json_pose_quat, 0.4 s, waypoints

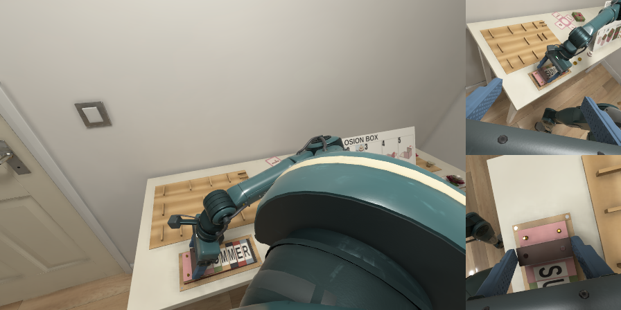R 314 -197 49, 22 30 -93, 80 -59 0, 75. L 345 49 337, 4 -79 -61, -98 -15 14, 110. Base. Camera 83 -70 570, 50 -65 -57, -79 -61 0
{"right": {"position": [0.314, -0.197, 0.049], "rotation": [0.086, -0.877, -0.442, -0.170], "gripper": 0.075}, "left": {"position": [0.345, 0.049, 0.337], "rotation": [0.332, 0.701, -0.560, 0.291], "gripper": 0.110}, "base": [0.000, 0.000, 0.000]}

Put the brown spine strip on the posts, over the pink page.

{"right": {"position": [0.327, -0.179, 0.048], "gripper": 0.065}, "base": [0.000, 0.001, 0.000]}
